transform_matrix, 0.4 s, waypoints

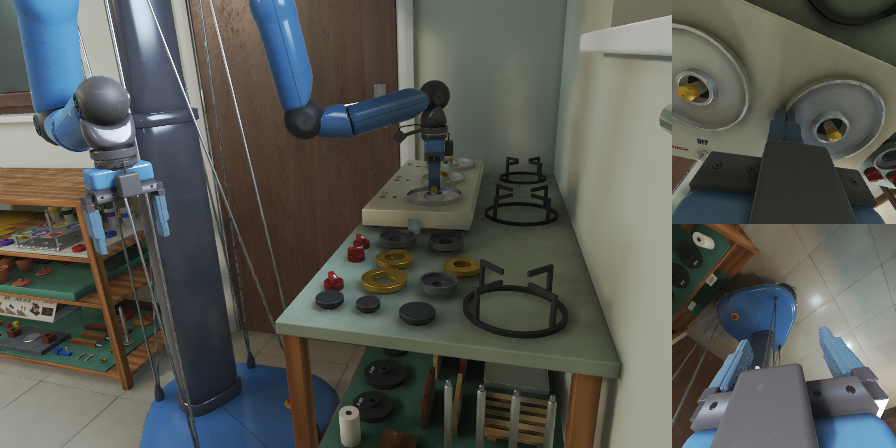R 215 -220 129, 0 0 -100, 0 -100 0, 94. L 296 514 65, 0 0 -100, 60 -80 0, 3. Base. Camera 1010 -464 384, -71 63 -32, 68 73 -7
right matrix: 1.000 0.000 0.000 0.215 0.000 -1.000 0.000 -0.220 0.000 0.000 -1.000 0.129; gripper: 0.094
left matrix: 0.804 0.595 -0.001 0.296 0.595 -0.804 0.000 0.514 -0.001 -0.001 -1.000 0.065; gripper: 0.003
base: 0.000 0.000 0.000

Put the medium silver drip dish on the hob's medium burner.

left matrix: 0.804 0.595 -0.001 0.296 0.595 -0.804 -0.001 0.513 -0.001 0.001 -1.000 0.065; gripper: 0.016
